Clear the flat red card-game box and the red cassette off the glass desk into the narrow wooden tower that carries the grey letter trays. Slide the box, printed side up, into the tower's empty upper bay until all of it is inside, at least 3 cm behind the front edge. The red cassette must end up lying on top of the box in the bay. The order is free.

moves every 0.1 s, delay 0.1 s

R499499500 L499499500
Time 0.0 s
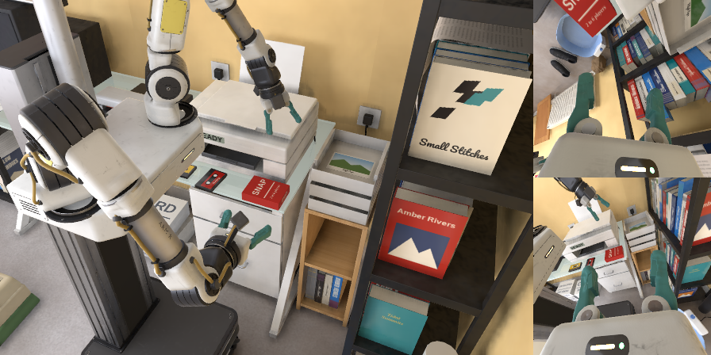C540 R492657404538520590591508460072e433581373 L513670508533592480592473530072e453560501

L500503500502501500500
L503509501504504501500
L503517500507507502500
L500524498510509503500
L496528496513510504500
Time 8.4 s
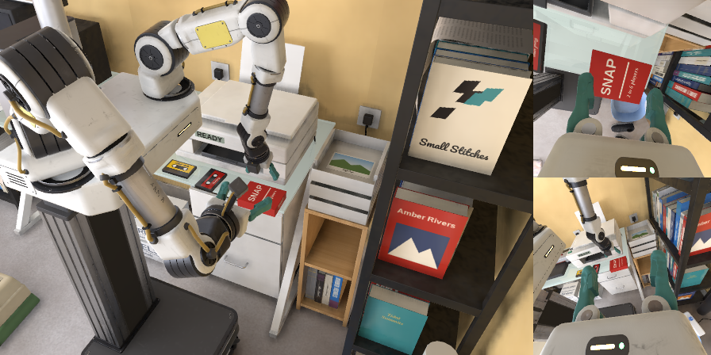C540 R492639404538520590591508460072e433562373 L498707502513594531592500461072e499581478

hold
hold
L491502504
R499499501 L481506509500501500500
L470509514500502500500
L462511518
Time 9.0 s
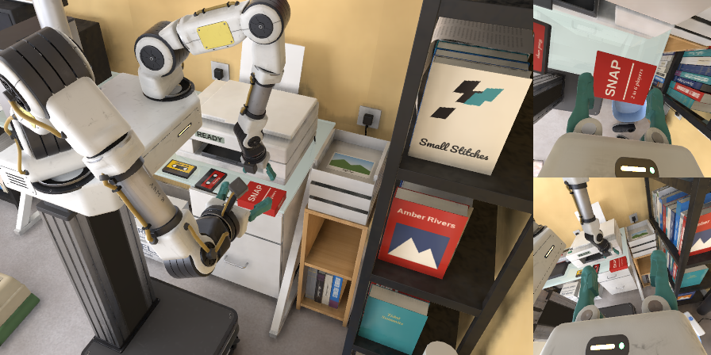C540 R492639404538520590591508460072e433562373 L495709503513594531592500460072e500583480

L456513520499502500500
L453515522499502500500
L451515522499502500500
L452515521499502500500
L454515520499502500500
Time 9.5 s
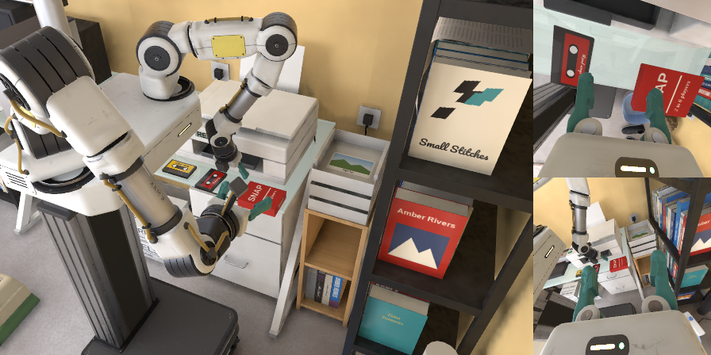C540 R492639404538520590591508460072e433562373 L473716514515594530590500457072e506600494

L458516519500502500500
L467515515
L477512510
L488507505
hold
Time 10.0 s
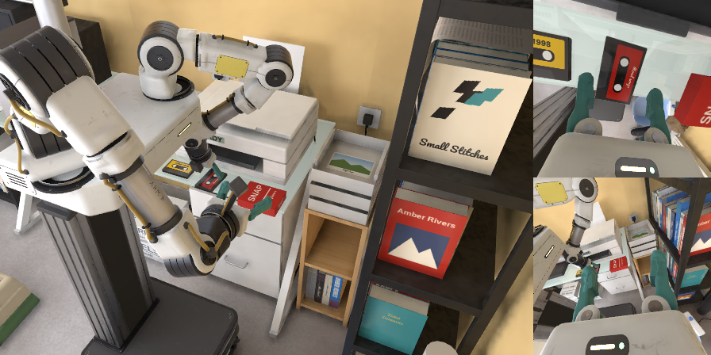C540 R492639404538520590591508460072e433562373 L454724522515594529589500455072e505623503

hold
hold
L499499501
L500501501
L501504501
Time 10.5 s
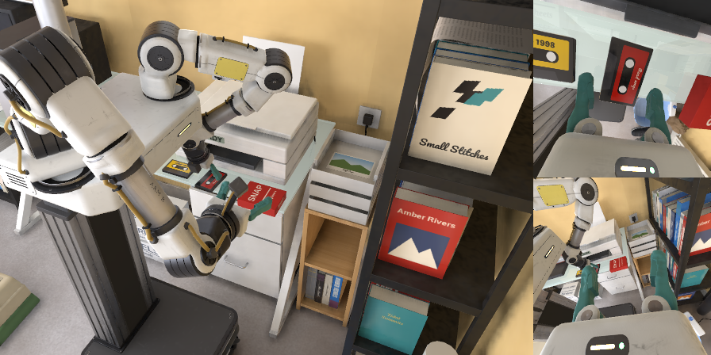C540 R492639404538520590591508460072e433562373 L453725522515594529589500455072e504624503

L502508501
L502511501
L502512501
L502511502
L501509503
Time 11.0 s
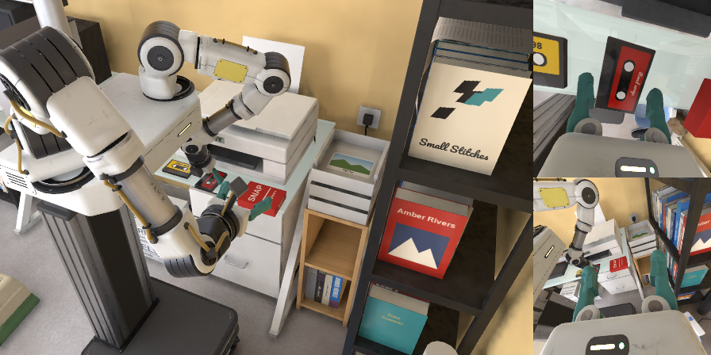C540 R492639404538520590591508460072e433562373 L455730523515594530589500455072e503627503

L500507503
L500505502
hold
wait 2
L499499500500501500460
L499499500500501500460
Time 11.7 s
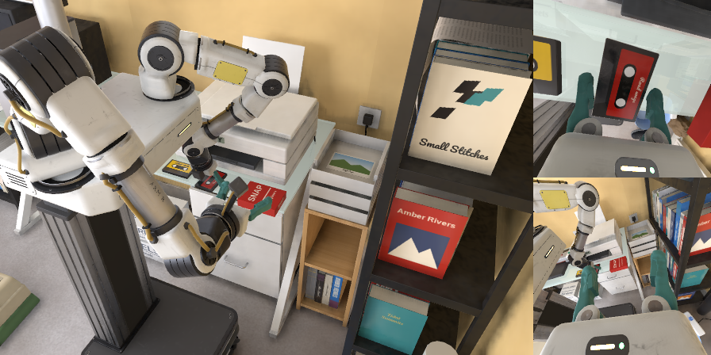C540 R492639404538520590591508460072e433562373 L455733524515594529589500455072e503629504

L499499500500500500460
hold
L500500501500500500460
L500500501500500500490
L500496499500500500490
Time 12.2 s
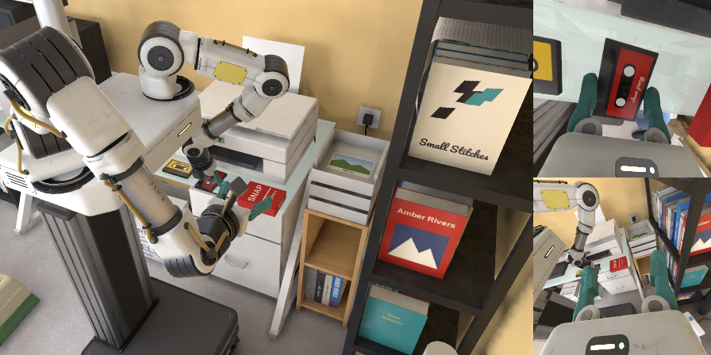C540 R492639404538520590591508460072e433562373 L455733524515594529589500454063e503629504

L500489497500500500490
L504481494500502500500
L509475491500507500500
L513476489500512500500
L516483489500516500500
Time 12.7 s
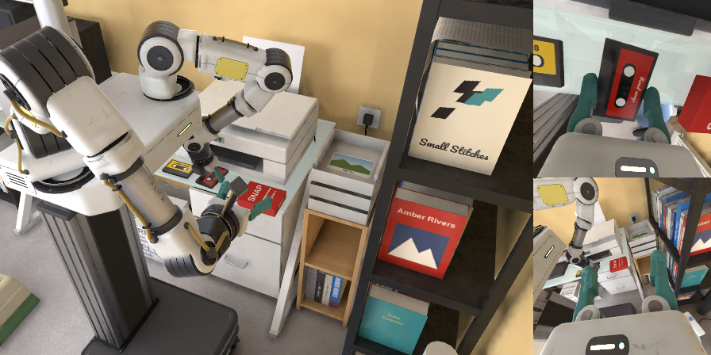C540 R492639404538520590591508460072e433562373 L457726522516594529587500451063e505622501

L518491491500519500500
L519496492500520500500
L518497492500520499500
L519498492500520499500
L518498492500520500500e497495479
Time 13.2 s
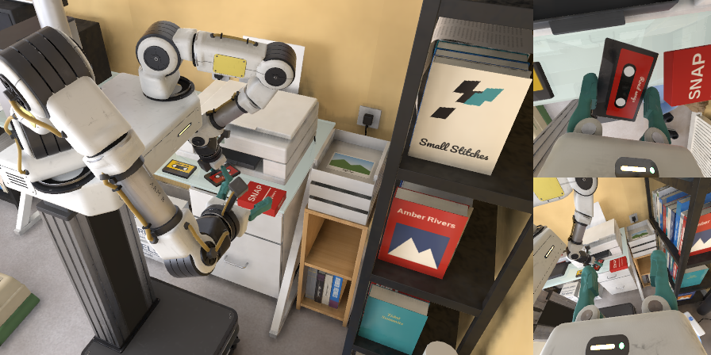C540 R492639404538520590591508460072e433562373 L466721517524594522567500426063e506615491

L518498492500520500500e497494479
L517497492500520500500
L517497493500520500500
L517498492500520500500
L518498492500520499500
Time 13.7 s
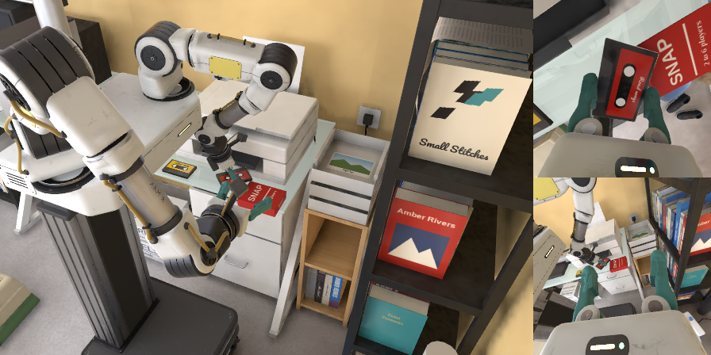C540 R492639404538520590591508460072e433562373 L476720512530595512536501407063e505612481

L518498492499519499500
L518498493500519500500
L517498493500520500500
L517498492500520500500
L517497492500519500500
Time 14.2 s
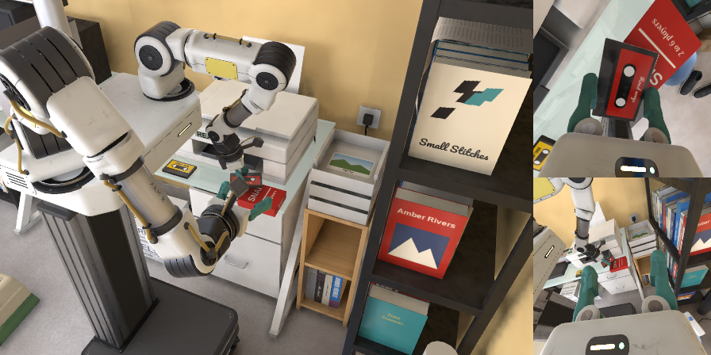C540 R492639404538520590591508460072e433562373 L485719508533595501501500400063e503608475

L517497492500520500500
L517499493500519500500e496497490
L518503493500517500500e496501491
L516507494500513499500
L512509496500507499500
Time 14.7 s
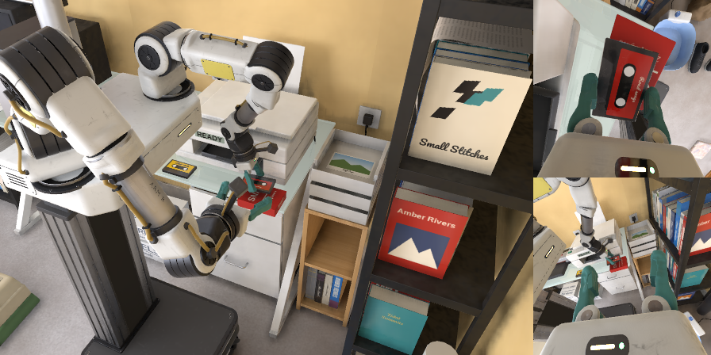C540 R492639404538520590591508460072e433562373 L495719504531595490468500405063e502606470

L506507498
hold
hold
hold
L499502501
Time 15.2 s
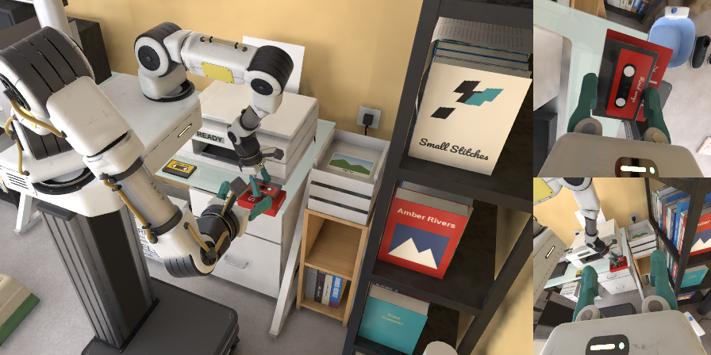C540 R492639404538520590591508460072e433562373 L498722503531594488462501407063e501608470

L499505501500501500500
L499506501
L500505501500500500510
hold
L499500501
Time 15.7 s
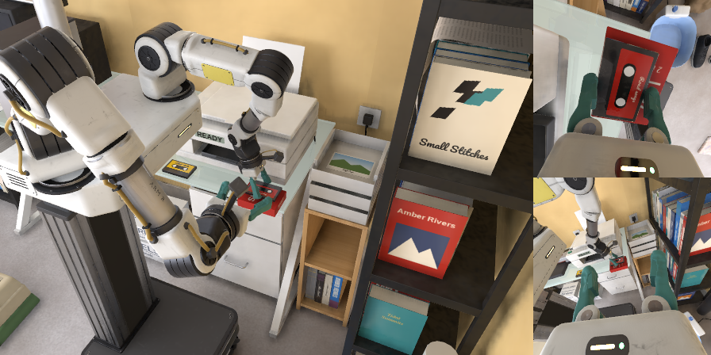C540 R492639404538520590591508460072e433562373 L498725503530595488462501408063e502610470

hold
L498498501
L497493501
L496487501
L496481500503501497500
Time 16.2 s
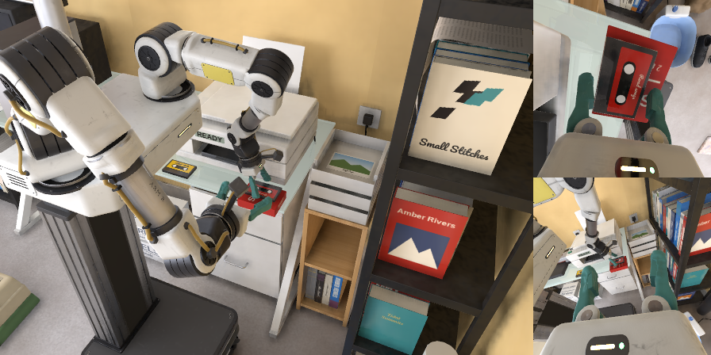C540 R492639404538520590591508460072e433562373 L498723503530595488462501408072e502610470

L498477498506501493500
L502480493509501490500
L506484490512501487500
L508488489514501486500
L508488488514502486500
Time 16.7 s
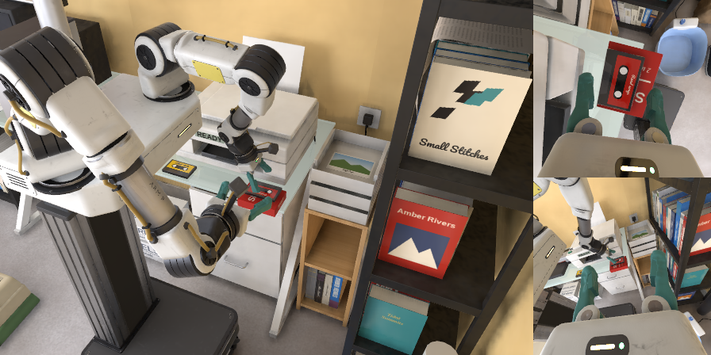C540 R492639404538520590591508460072e433562373 L499714501544590501462520410072e497604461

L508488488514502486500
L508488489514501486500
L506488489514500486500
L504489489515499487500e463503470
L502489490517498489500
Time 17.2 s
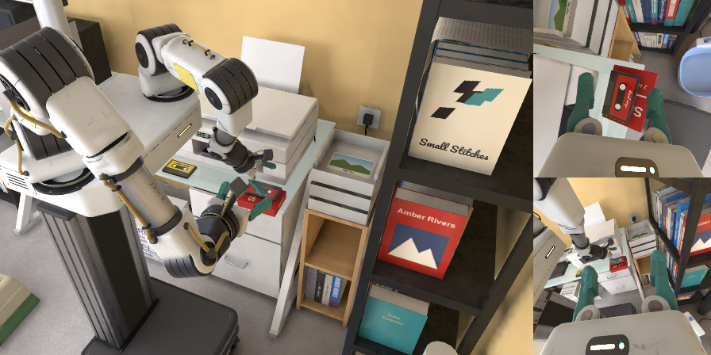C540 R492639404538520590591508460072e433562373 L503708495564574520468549419072e482604444

L500489491517497490500
L497490492517496492500
L495492493517494493500
L493492494517493495500
L491493495517492496500
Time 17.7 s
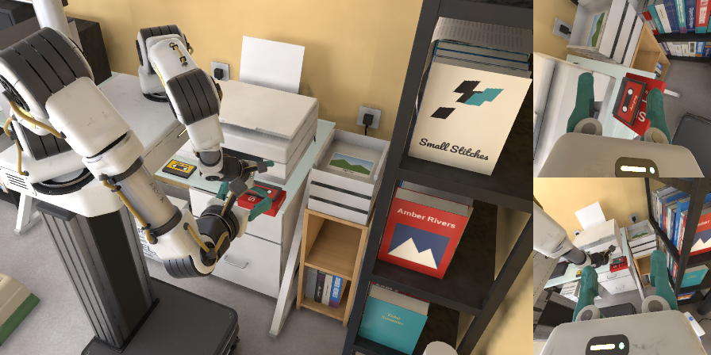C540 R492639404538520590591508460072e433562373 L502703490571555544482575436072e466604434

L490493496517491496500
L489493497517491497500
L488494497517490498500
L488495498517490499500
L487495498517489499500
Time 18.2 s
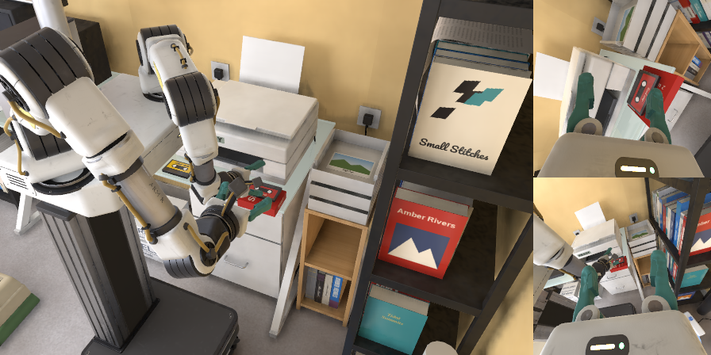C540 R492639404538520590591508460072e433562373 L497699488564535568494591459072e464605433

L486494499516489499500
L486495499516488500500
L486495499515488500500
L486496499514489500500
L487496499513490500500
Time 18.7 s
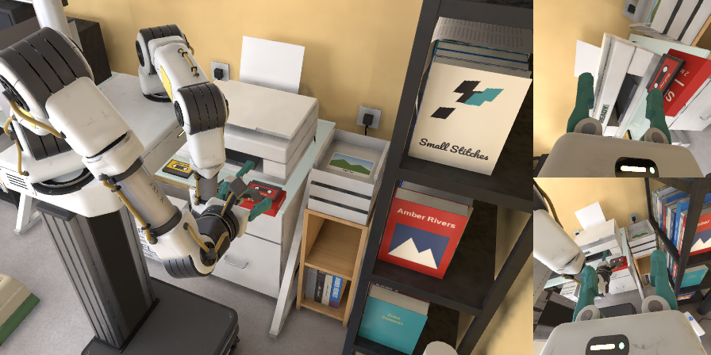C540 R492639404538520590591508460072e433562373 L490697486549513586500599486072e468611435

L489497500511492500500
L492497501508494500500
L495498501504496500500
hold
hold
